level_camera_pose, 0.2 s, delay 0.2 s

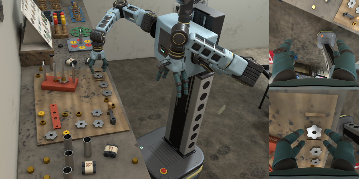R -163 984 1536, 0 100 0, 94 0 33, 53, tips 19 -35 131, 19 34 131, -19 34 131, -19 -34 131. L 190 687 984, 0 100 0, -58 0 81, 112, tips 19 66 131, 19 -66 131, -19 -66 131, -19 66 131. Base. Camera 1051, 4 59 81, 100 -6 0
R459746634500600500594500533053t500500500i500500500m500500500r500500500 L548672496500600500442500581112t500500500i500500500m500500500r500500500 B500500500

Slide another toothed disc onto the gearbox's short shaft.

R459756634500600500594500533043t500505500i500495500m500495500r500505500
